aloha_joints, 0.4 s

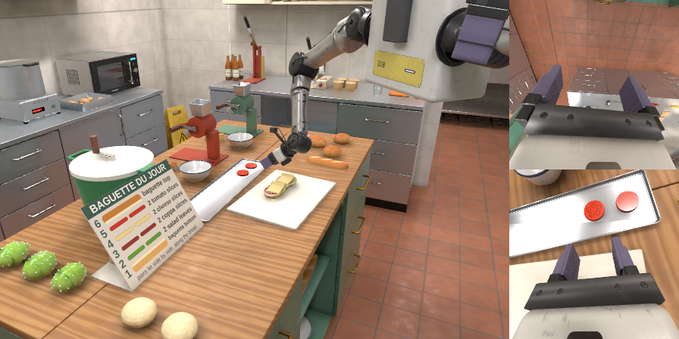R joints 16 66 -87 104 -19 -77 -38, 274 -494 92, 52 -60 -61, -76 -65 0, 54. L joints 13 106 7 107 -66 96 -32, 374 503 663, 13 -9 -99, -78 -63 -5, 94. Torso joints 672. Base. Camera 815 902 732, -30 -86 -41, -94 33 -1
[0.226, 1.850, 0.129, 1.869, -1.152, 1.667, -0.557, 1.00, 0.279, 1.155, -1.517, 1.812, -0.323, -1.342, -0.666, 0.58, 0.672, 0.000, 0.000, 0.000]

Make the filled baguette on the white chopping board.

[0.226, 1.850, 0.129, 1.869, -1.152, 1.668, -0.557, 1.00, 0.351, 1.165, -1.470, 1.596, -0.266, -1.098, -0.705, 0.78, 0.672, 0.000, 0.000, 0.000]
